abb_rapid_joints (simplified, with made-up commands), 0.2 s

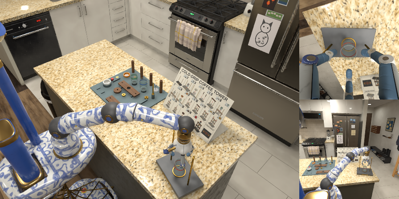R joints 51 54 -7 41 7 85 -103, 436 -494 158, 1 1 -100, 68 74 2, 69, tips 0 -42 146, 37 21 146, -37 21 146. Torso joints 591. Base. Camera -107 -896 1163, 48 56 -68, 76 -65 0
MoveAbsJ [50.5,54.4,-7.2,41.0,6.8,84.8,-102.7], v10, fine, tool0;
g_MoveTo 69.0;
Set_thumb [0.0,-42.4,146.3];
Set_index [36.8,21.4,146.1];
Set_middle [-36.9,21.3,146.5];
Set_torso [590.8];
Set_base [0.0,0.0,0.0];

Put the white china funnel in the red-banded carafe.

MoveAbsJ [50.2,52.6,-6.5,34.4,6.1,93.2,-104.7], v300, fine, tool0;
g_MoveTo 69.8;
Set_thumb [0.0,-42.7,146.4];
Set_index [37.2,21.6,146.2];
Set_middle [-37.3,21.6,146.5];
Set_base [0.0,0.1,0.0];
